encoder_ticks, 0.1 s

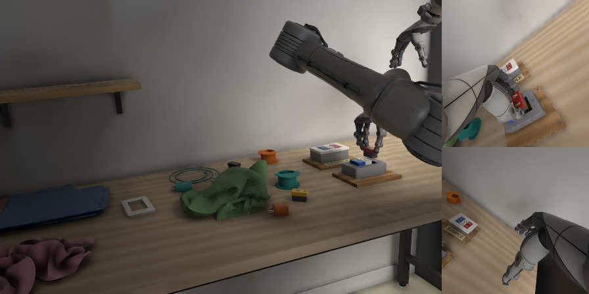R joints 90 68 -40 92 -101 101 -139, 606 -244 342, 0 0 -100, 100 0 0, 104, tips 9 -10 133, 25 112 135, 7 113 135, -11 113 131. L joints 111 39 -99 129 63 -74 118, 545 -40 97, 0 1 -100, -100 4 0, 39, tips 14 -24 134, 25 -79 135, 7 -80 135, -11 -47 60. Torso joints 574. Base. Camera -336 789 427, 91 -33 -25, -36 -93 -7
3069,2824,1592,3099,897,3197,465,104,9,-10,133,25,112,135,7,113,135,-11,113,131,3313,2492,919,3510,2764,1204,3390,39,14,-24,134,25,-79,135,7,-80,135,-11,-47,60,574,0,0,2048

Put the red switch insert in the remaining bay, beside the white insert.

3070,2824,1592,3099,897,3197,465,104,9,-10,133,25,112,135,7,113,135,-11,113,131,3317,2489,908,3511,2756,1212,3400,24,11,-42,130,24,-70,134,6,-72,133,-11,-46,60,574,0,0,2048
